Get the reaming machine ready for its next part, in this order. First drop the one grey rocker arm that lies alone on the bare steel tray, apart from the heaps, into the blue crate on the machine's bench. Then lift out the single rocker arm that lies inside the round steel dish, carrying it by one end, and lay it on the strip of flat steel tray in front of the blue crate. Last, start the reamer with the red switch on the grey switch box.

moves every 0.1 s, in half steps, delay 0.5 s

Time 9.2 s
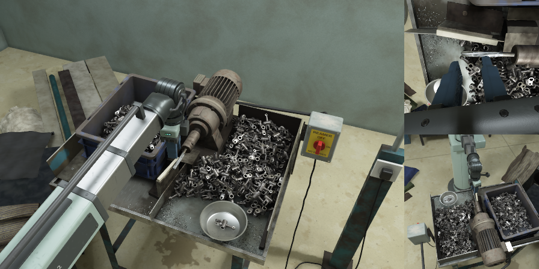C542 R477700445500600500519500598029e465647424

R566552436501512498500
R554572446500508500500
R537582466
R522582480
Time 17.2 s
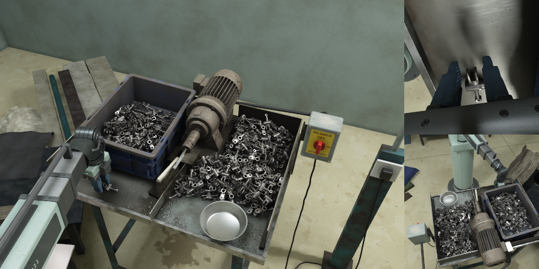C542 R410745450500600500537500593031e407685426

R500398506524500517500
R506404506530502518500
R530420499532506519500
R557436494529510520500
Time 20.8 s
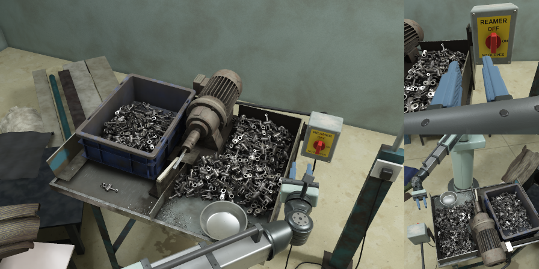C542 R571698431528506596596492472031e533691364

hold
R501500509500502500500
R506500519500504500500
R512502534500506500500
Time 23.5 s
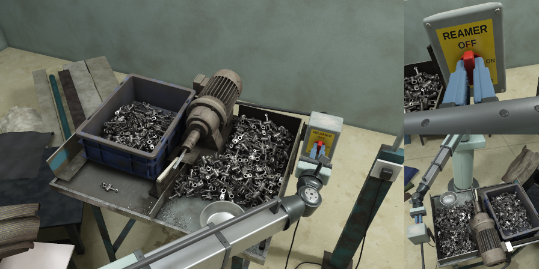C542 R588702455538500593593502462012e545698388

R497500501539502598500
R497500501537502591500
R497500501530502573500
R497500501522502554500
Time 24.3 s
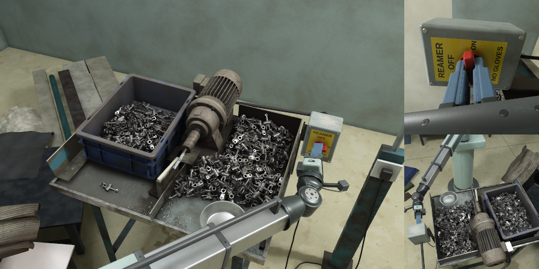C542 R588702455537500593516598493012e546698388

hold
hold
hold
R500500500500500500514
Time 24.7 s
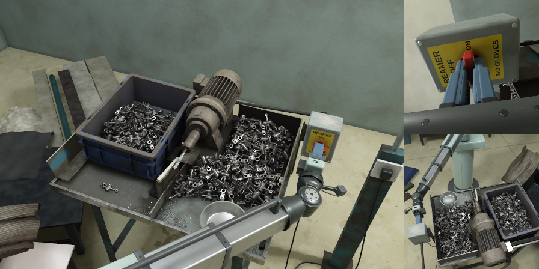C542 R588702455537500593500600500012e546698388

hold
hold
hold
hold
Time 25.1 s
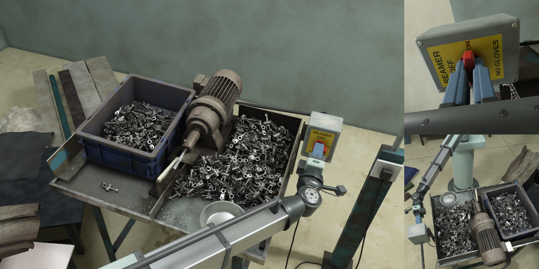C542 R588702455537500593500600500012e546698388

hold
R500500500500500500540
R496500492500500500540
R489500482501500503540
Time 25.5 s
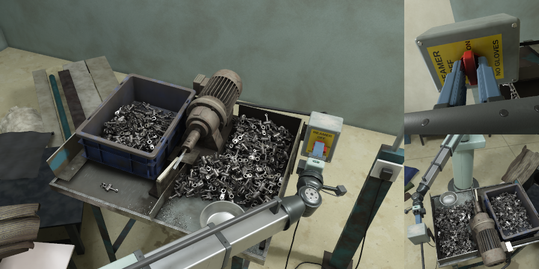C542 R588702455537500593500600500025e546698388

R483500463501502503540
R477500444501502503540
R469500428500500500532
R467500421
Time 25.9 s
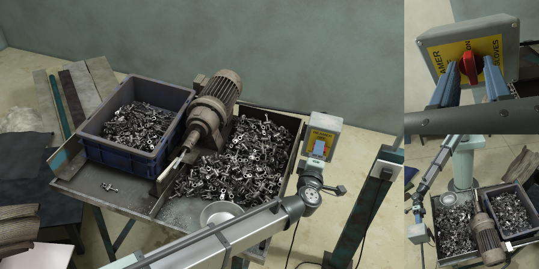C542 R588702455537500593500600500039e546698388

R470500425
R473502436
R483502456
R489500475
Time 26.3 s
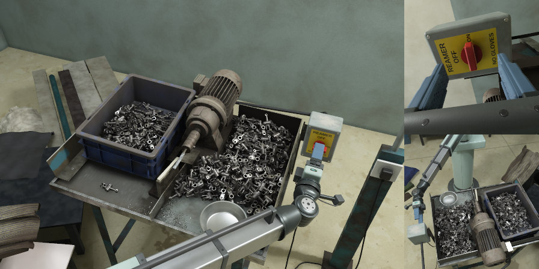C542 R583702445538500592498600501075e541698381

R496500488
R499500496
hold
hold
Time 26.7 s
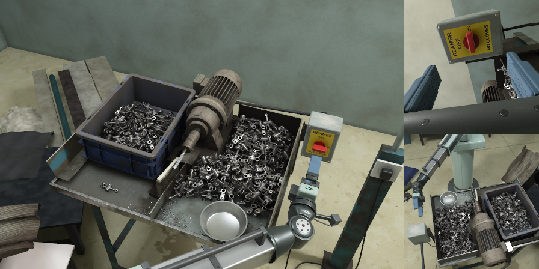C542 R577702429538500593499600501093e534698366

hold
hold
hold
hold
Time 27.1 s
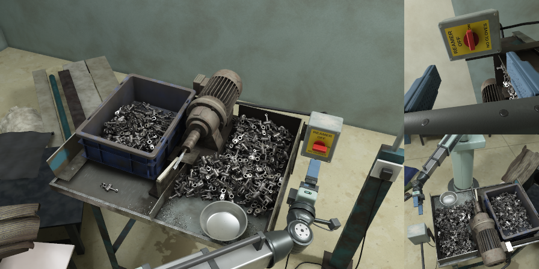C542 R576702427538500593499600501093e533698363

hold
hold
hold
hold
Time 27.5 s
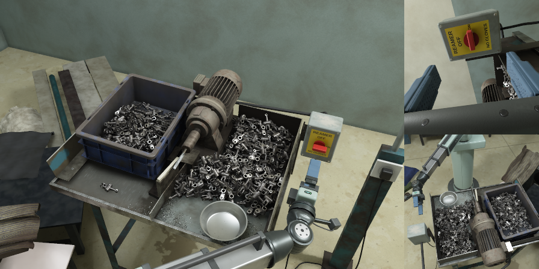C542 R576702427538500593499600501093e533697363

hold
hold
hold
hold
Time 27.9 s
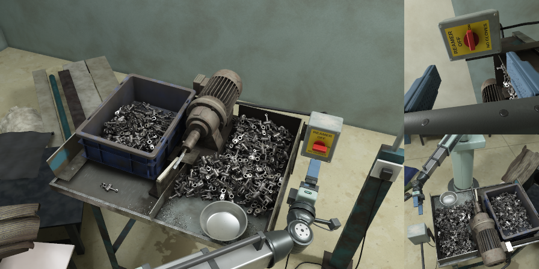C542 R576702427538500593499600501093e533697363

hold
hold
hold
hold
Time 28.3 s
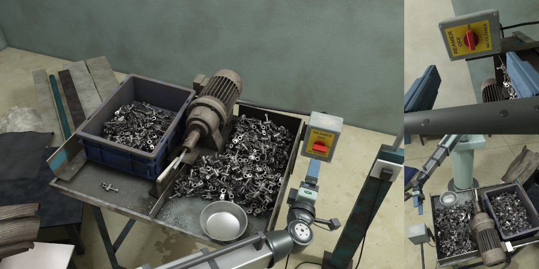C542 R576702427538500593499600501093e533697363

hold
hold
hold
hold
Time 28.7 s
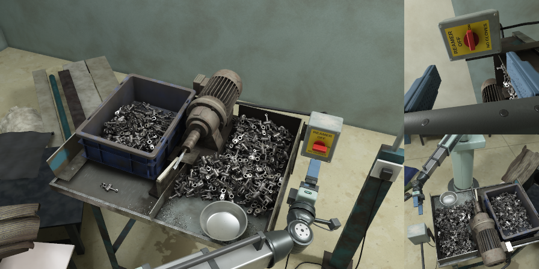C542 R576702427538500593499600501093e533697363

done
